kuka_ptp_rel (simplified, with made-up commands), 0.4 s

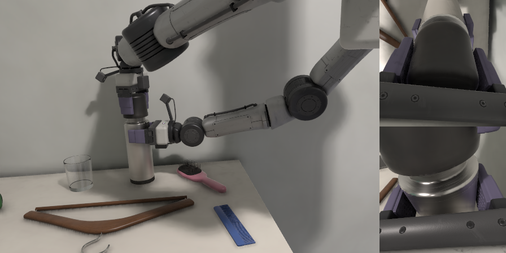R joints 34 -6 -38 47 10 12 6, 683 79 159, 84 55 1, 55 -84 0, 73. L joints 70 5 -65 44 60 -90 51, 681 77 236, 0 0 -100, 28 -96 0, 72. Torso joints 426. Camera -80 694 408, 64 -73 -24, -76 -65 -6

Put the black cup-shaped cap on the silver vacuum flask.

R: PTP_REL {A1 -0.05, A2 0.04, A3 0.00, A4 0.05, A5 -0.01, A6 0.00, A7 0.00}
R: GRIP(61.0)
L: PTP_REL {A1 0.43, A2 0.00, A3 -2.58, A4 -0.88, A5 2.23, A6 1.52, A7 -27.79}
L: GRIP(59.0)
